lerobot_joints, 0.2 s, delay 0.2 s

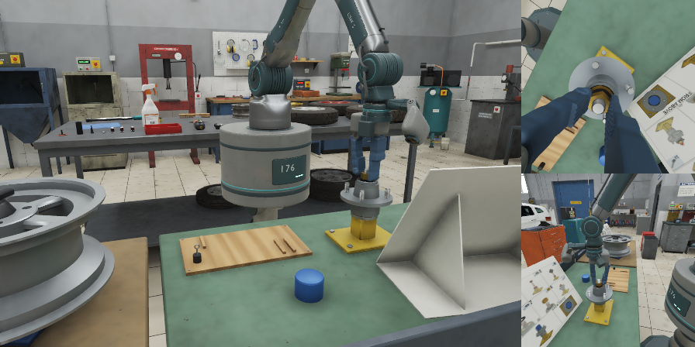R joints 4 35 111 0 34 82, 540 -36 181, 0 0 -100, 100 7 0, 26. Torso joints 262. Base. Camera 1096 -707 418, -82 51 -27, 53 85 0
{"j1.pos": 4.1, "j2.pos": 34.6, "j3.pos": 111.3, "j4.pos": 0.5, "j5.pos": 33.7, "j6.pos": 81.7, "grip.pos": 29, "t1.pos": 262.0, "forward.pos": 0.0, "left.pos": 0.0, "turn_left.pos": 0.0}

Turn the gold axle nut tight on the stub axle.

{"j1.pos": 5.1, "j2.pos": 34.5, "j3.pos": 111.7, "j4.pos": 0.3, "j5.pos": 33.7, "j6.pos": 128.1, "grip.pos": 0, "t1.pos": 262.0, "forward.pos": 0.0, "left.pos": 0.0, "turn_left.pos": 0.0}
